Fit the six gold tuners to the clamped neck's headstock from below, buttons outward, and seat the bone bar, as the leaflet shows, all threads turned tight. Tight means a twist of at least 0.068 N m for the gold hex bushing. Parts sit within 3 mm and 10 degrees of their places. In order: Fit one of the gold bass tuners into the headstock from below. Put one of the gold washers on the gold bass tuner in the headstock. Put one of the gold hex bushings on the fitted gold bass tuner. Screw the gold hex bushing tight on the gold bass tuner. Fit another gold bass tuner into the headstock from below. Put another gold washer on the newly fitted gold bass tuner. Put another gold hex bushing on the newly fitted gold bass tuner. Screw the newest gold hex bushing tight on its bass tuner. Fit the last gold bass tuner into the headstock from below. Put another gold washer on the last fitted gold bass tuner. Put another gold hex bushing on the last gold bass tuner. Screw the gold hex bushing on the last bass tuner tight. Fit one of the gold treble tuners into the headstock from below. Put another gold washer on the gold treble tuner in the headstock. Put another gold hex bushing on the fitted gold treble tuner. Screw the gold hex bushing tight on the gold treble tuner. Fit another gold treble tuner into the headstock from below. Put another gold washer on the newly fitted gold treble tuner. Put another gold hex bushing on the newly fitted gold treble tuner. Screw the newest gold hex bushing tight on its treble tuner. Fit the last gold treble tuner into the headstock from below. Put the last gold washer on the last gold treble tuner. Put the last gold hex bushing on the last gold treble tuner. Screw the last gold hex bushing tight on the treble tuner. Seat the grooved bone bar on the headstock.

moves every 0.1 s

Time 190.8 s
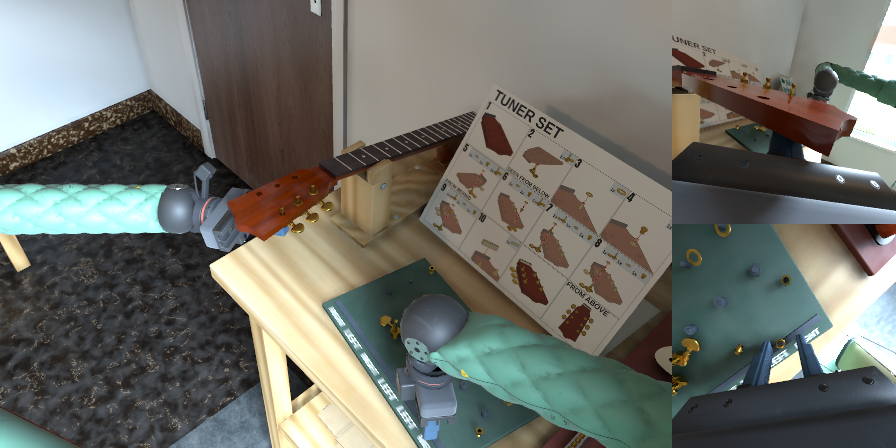C546 R531721362504600494500494400034e617638280 L477688431590484461460500408000e306677424

R499501501504548499500
R498500500504547499500
R498500500504547500500e500501498
R499500500504544501500
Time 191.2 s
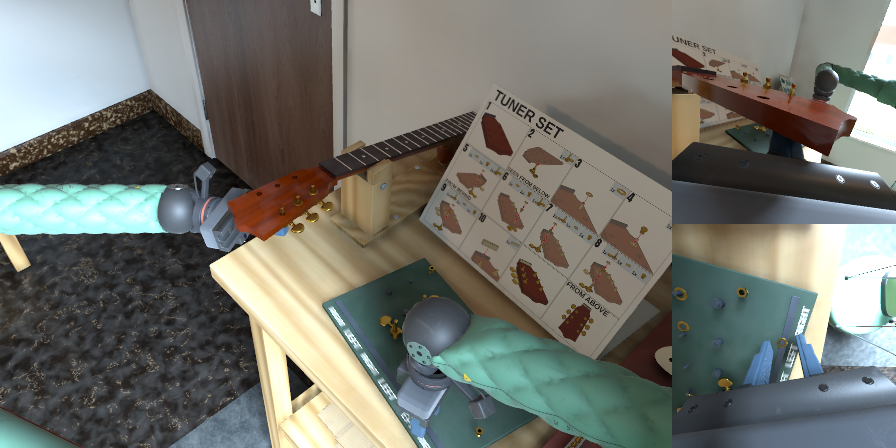C546 R531721363501600497437499422034e618638279 L477688431590484461460500408000e306677424

R499500500503536501500
R499500500501524500500e500499502
R500501500500512500500
hold
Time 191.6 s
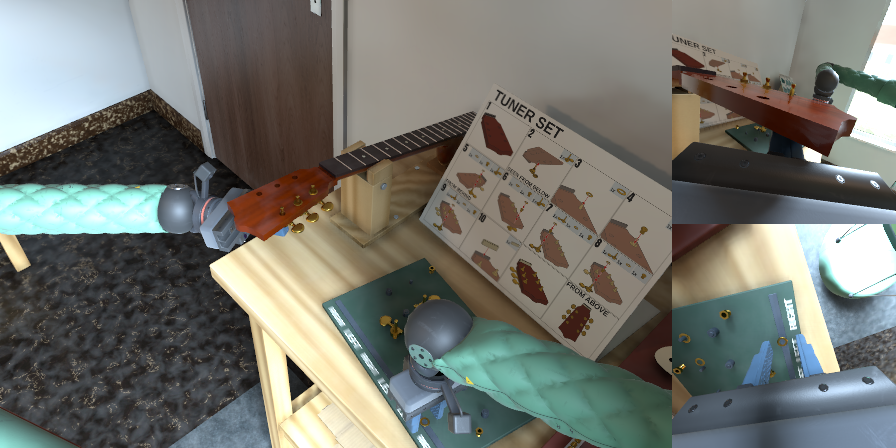C546 R530721363500600499413500450034e618638278 L477688430591484461460500408000e306677424

hold
hold
R500502499501500500492
R500504498
R500505498
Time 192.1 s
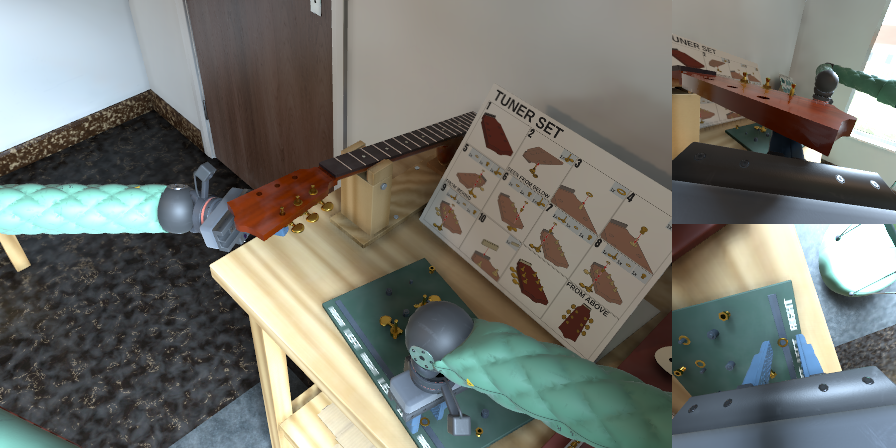C546 R531722363500600500412500452028e618638277 L477688431590484461460500408000e306677424

R500505499
hold
hold
hold
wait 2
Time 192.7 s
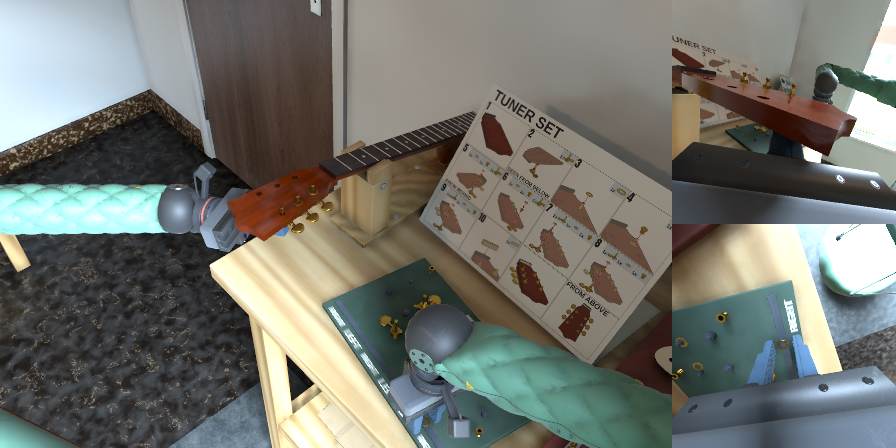C546 R531723363500600500412500452026e618639277 L477688431590484461460500408000e306677424

R500501498500499500486
hold
R500500499500500500500
hold
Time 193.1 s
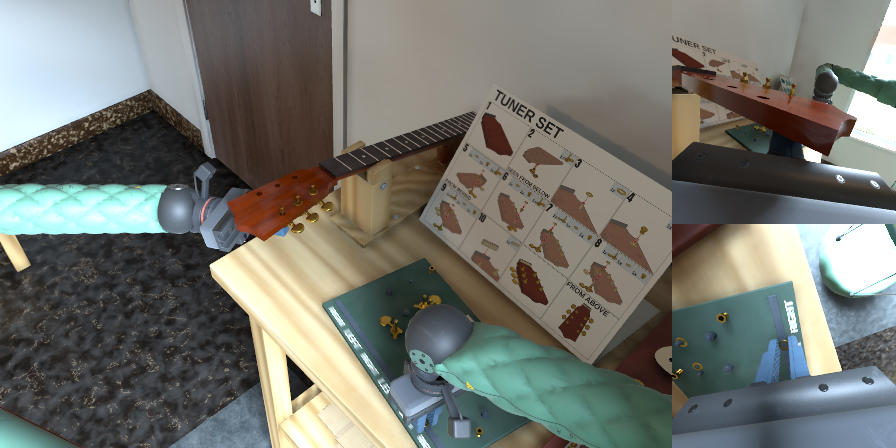C546 R531723363500600500413500451014e618639277 L477688431590484461460500408000e306677424

hold
hold
R500498499
R498493500
R492481508e495486512
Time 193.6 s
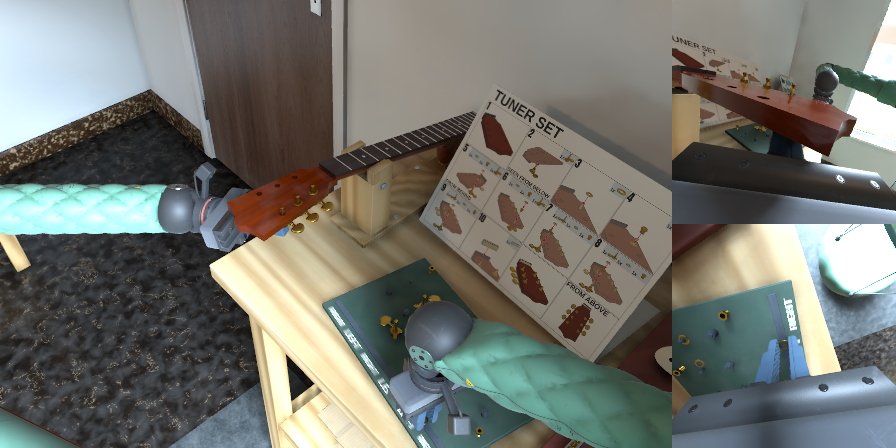C546 R530721364500600500413500451014e618639277 L477688430591484461460500408000e306677424

R485470518
R476463530
R469462537
R465463541e475472554
